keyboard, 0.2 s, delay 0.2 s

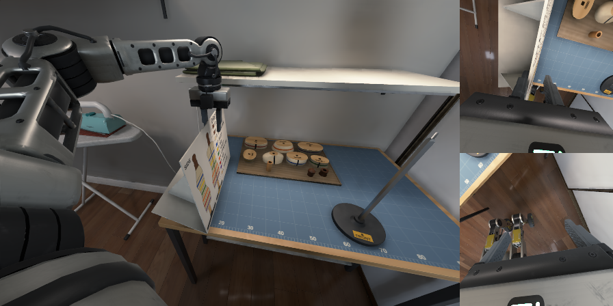R 417 225 -56, 0 100 0, 85 0 -53, 110. L -57 229 461, 0 100 0, 98 0 -17, 32. Base. Head 32 36. Camera 1262, 0 59 81, 100 0 0

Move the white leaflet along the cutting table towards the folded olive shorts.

L> a35 f9 w6 z9
